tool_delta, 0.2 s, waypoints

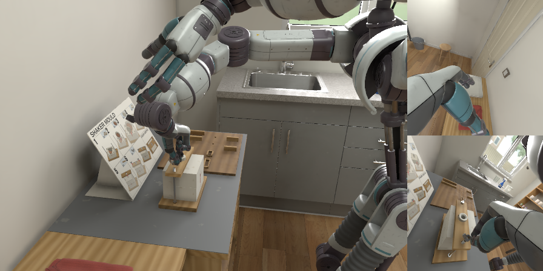R -80 585 1114, 6 99 8, 57 -10 82, 0, tips 21 49 152, 25 65 155, 9 56 79. L -115 180 718, -76 63 20, 0 -30 96, 119, tips 21 14 152, 30 -130 154, 6 -130 154. Base. Camera 787, 0 41 91, 100 -1 0

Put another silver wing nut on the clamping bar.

R500498509500500500501t508535483i508463480m500500500 L500500500500500500500t500500500 B500500500
